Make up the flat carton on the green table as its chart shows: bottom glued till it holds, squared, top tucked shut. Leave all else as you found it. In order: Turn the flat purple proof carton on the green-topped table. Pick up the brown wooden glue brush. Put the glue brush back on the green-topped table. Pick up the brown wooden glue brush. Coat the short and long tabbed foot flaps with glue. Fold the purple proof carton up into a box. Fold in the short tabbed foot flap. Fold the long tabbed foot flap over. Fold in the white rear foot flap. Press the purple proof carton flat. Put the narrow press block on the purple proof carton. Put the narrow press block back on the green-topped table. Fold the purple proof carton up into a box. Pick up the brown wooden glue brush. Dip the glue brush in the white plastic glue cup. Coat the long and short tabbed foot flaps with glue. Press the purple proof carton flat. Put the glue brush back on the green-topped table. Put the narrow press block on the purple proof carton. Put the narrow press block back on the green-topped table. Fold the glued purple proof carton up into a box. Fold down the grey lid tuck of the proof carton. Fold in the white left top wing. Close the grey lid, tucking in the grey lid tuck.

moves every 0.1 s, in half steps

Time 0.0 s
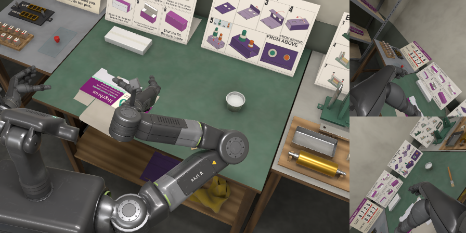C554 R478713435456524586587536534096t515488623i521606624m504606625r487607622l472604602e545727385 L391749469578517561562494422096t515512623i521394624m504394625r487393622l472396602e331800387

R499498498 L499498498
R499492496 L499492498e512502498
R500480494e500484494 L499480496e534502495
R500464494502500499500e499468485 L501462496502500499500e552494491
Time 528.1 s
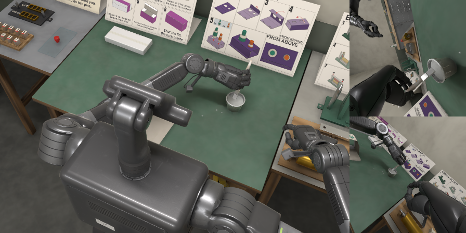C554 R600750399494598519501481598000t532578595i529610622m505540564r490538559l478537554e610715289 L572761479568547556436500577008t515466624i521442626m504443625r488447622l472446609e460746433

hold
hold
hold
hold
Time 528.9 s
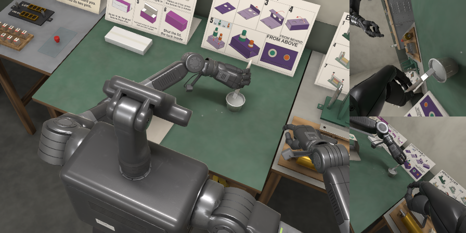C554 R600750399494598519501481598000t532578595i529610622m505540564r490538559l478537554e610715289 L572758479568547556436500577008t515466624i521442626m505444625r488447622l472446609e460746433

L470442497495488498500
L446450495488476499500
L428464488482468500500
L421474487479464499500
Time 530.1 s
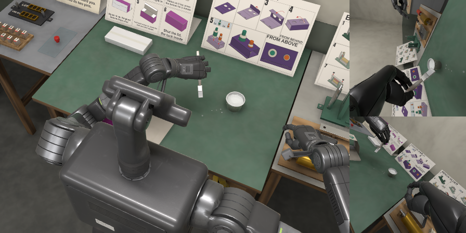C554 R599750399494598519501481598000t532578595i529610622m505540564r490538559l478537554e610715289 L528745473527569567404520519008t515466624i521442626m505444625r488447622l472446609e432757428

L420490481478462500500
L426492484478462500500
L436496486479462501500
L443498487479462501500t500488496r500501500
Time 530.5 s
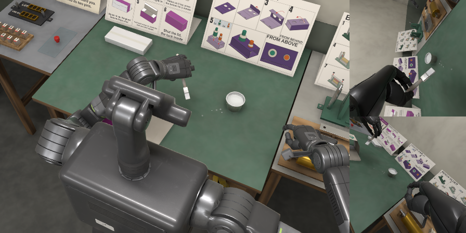C554 R599750399494598519501481598000t532578595i529610622m505540564r490538559l478537554e610715289 L514744469511578562403521492008t515466624i521442626m505444624r488449621l472446609e428760424

L452502487478464500500
L455504488478464500500
L459506488478462500500
L461504488480462501500
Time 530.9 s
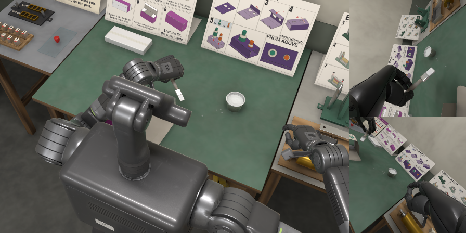C554 R599750399494598519501481598000t532578595i529610622m505540564r490538559l478537554e610715289 L505745466498586551408518465008t515466624i521442626m505444624r488449621l472446609e430761422

L464504486480462501500
L464504486480464501500
L464504486478464500500
L464506484478462500500
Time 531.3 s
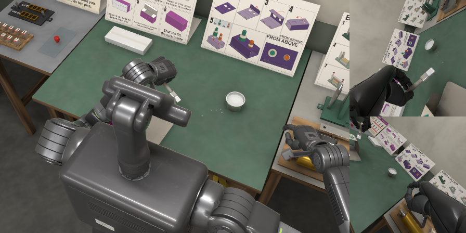C554 R599750399494598519501481598000t532578595i529610622m505540564r490538559l478537554e610715289 L498746463487592537419512442008t515466624i521442626m505444624r488449621l472446609e434762422

L467504482478462500500
L471502481480464501500e508488516
L476500483482470500500e446442563
L475502485487474500500e409406588
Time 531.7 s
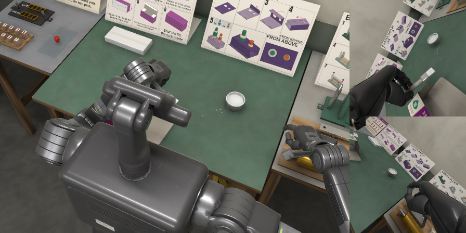C554 R600750399494598519501481598000t532578595i529610622m505540564r490538559l478537554e610715289 L493747459481596522434505425008t515466624i521442626m505444624r488449621l472446609e434759426

L472504489487476500500e410398581
L480504492489482501500e448430549
hold
hold
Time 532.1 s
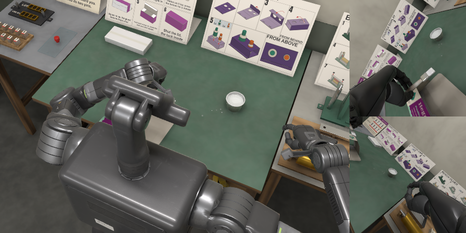C554 R599750399494598519501481598000t532578595i529610622m505540564r490538559l478537554e610715289 L490748457479596515442500418008t515466624i521442626m505444624r488449621l472446609e422745437

L500498500
hold
B499502500
Lt501488496i499508497m500502499 B497510500
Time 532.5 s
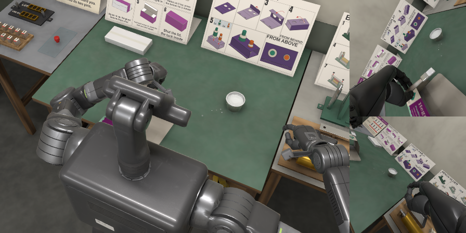C554 R599750399494598519501481598000t532578595i529610622m505540564r490538559l478537554e610715289 L490748457479597515442500418008t515466624i521442626m505444624r488449621l472446609e422745437

B493522500
L492500502499500498500 B489534500
B485545500
B483554500
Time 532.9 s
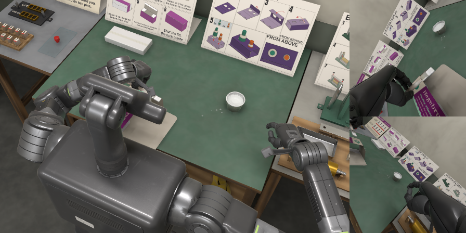C554 R583750401494598519500481598000t532578595i529610622m505540564r490538559l478537554e597714291 L474748459479597515442500418008t515465624i521442626m505443624r488449621l472446609e408745438

B481560500
B479564500
L502498499 B479565500
B480563500
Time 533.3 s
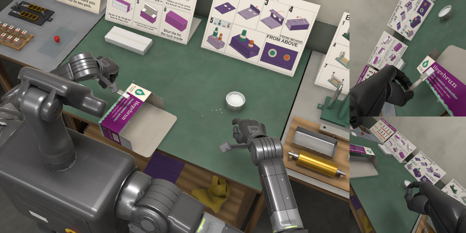C554 R556750405494598519500481598000t532578595i529610622m505540564r490538559l478537554e571715294 L447748463479597515442500418008t515465624i521442626m505443624r488449621l472446609e382745442

B481559500
B483552500
B486543500
B489533500
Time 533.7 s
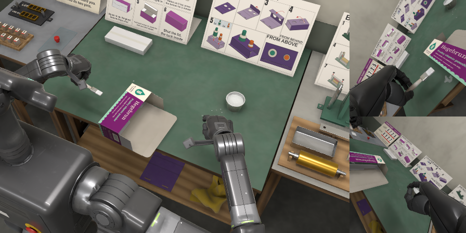C554 R534750408494598519501481598000t532578595i529610622m505540564r490538559l478537554e547715297 L425748466480597515442500419008t515465624i521442626m505443624r488449621l472446609e360745445

B493520500
hold
hold
hold
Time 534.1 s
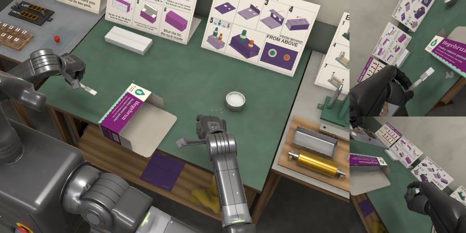C554 R532750408494598519501481598000t532578595i529610622m505540564r490538559l478537554e542715298 L423747466479597515442500419008t515465624i521442626m505443624r488449621l472446609e354745445

hold
hold
hold
hold
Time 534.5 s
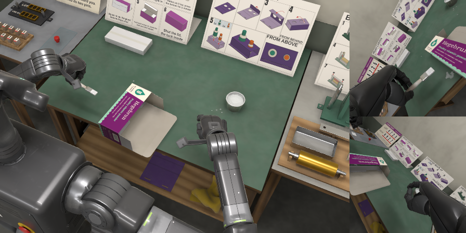C554 R531750408494598519500481598000t532578595i529610622m505540564r490538559l478537554e542715298 L422748466479597515442500418008t515465624i521442626m505443624r488449621l472446609e354745445

hold
hold
hold
hold
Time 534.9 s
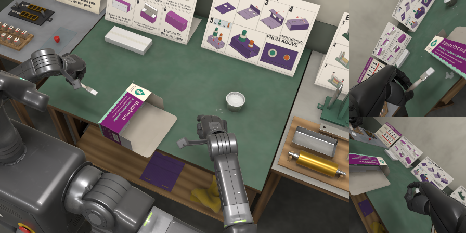C554 R532750408494598519501481598000t532578595i529610622m505540564r490538559l478537554e542715298 L422748466479597515442500419008t515465624i521442626m505443624r488449621l472446609e354745445

hold
R467506509 L501516517497490495500i500509497r500499500e489496501
R437514517498502501500e512494525 L507532532496478491500e484496499
R410520525e505546544 L508546545495470485500e488504493
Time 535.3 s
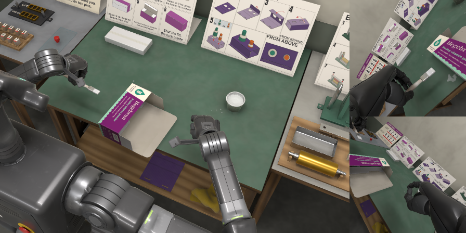C554 R525752410494598518501482598000t532578595i529610622m505540564r490538559l478537554e544713300 L424751469481598511449500414008t515465624i521442626m505443624r488448621l472446609e353745445

R399520530499502503500e492604562 L511550550494466483500
R391524532499502503500 L513554551494464483500
R388524531496502502500 L519556553494462483500
R389522533 L521556550496464482500
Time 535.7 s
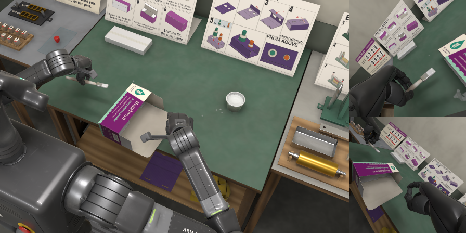C554 R504757416493598517503483599000t532578595i529610622m505540564r490538559l478537554e541734313 L427762479491599504471501404008t515465624i521442626m505443624r488448621l472446609e354749443

R388522531498502501500 L526562545496464482500
R387522532499502503500 L529562537495470485500
R388524529 L531560523497478488500
R390524530496500502500 L531554510499488494500
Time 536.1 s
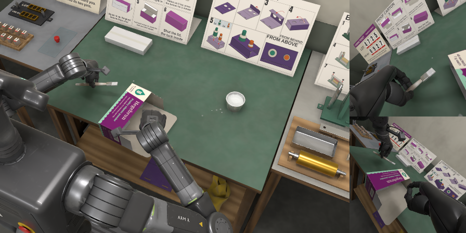C554 R483761422492598516504484599000t532578595i529610622m505540564r490538559l478537554e532752332 L433774485499600500489500401008t515465624i521442626m505443624r488448621l472446609e360754439

R393526531496502502500 L532554498501494497500
R409532537 L532552493
R439542540 L533552491
R471544536 L525542492
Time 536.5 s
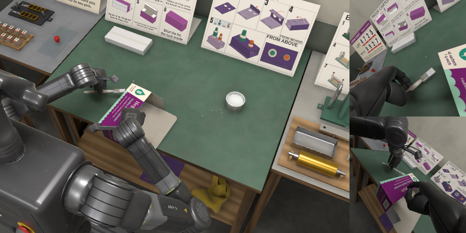C554 R468768429491599515505486599000t532578595i529610622m505540564r490538559l478537554e519762346 L439784484500600500491500400008t515465624i521442626m505443624r488448621l472446609e364758436

R492540520 L514524493
R500530504
R501520493 L501498497t502488496i499510496
R501512488
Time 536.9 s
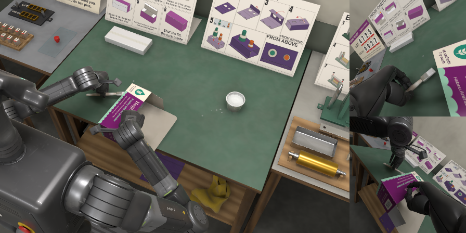C554 R468774430491598515505485599000t532578595i529611621m505540564r490538559l478537554e517764345 L441786484500600500491500400008t515465624i521442626m505443624r488448621l472446609e365759435

R501510488
R502510490
Ri499497501
hold
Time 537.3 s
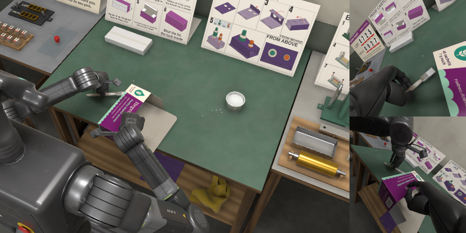C554 R468775429491598516505484599000t532578595i530614620m505540564r490538559l478537554e517764342 L440786483500600500491500400008t515466624i521442626m505443624r488448621l472446609e366759435

Ri498494502
Ri498494502
Ri498494503
hold
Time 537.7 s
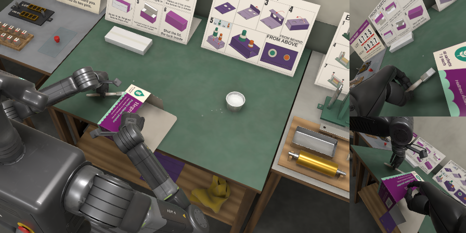C554 R468774429491598517505484599000t532578595i530613620m505540564r490538559l478537554e518764342 L440786483500600500491500400008t515466624i521442626m505443624r488448621l472446609e366759435

Ri497493503
L503498501
hold
Ri497493502
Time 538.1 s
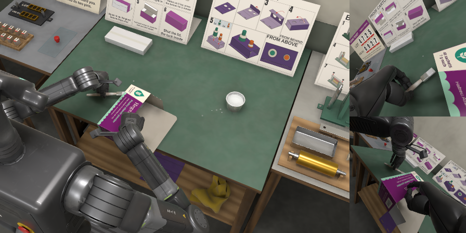C554 R467774429491598517505484599000t532578595i530611621m505540564r490538559l478537554e518764342 L441786484500600500491500400008t515466624i521442626m505443624r488448621l472446609e366759435

Ri496492502
hold
hold
R504508498i497493503
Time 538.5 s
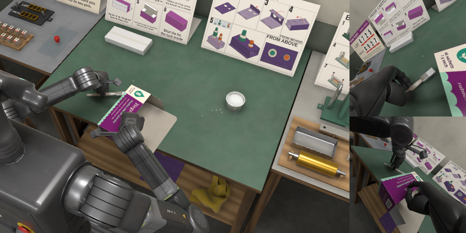C554 R467774429491598517505483598000t532578595i529609621m505540564r490538559l478537554e518764342 L441786484500600500491500400008t515466624i521442626m505443624r488448621l472446609e366759435

Ri497493503
hold
Ri497494502
hold
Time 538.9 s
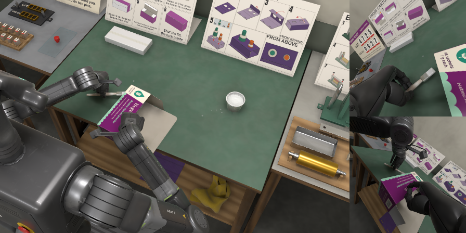C554 R467774429490598517504483598000t532578595i529609621m505540564r490538559l478537554e518764341 L441786484500600500491500400008t515466624i521442626m505443624r488448621l472446609e366759435

hold
hold
hold
R502508495
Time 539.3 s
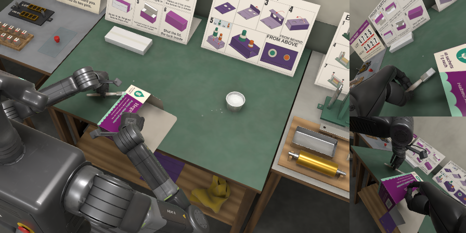C554 R467774429490598517504483598000t532578595i529609621m505540564r490538559l478537554e518764341 L441786484500600500491500400008t515466624i521442626m505443624r488448621l472446609e366759435

R500508491
R498508492i497495502
hold
hold
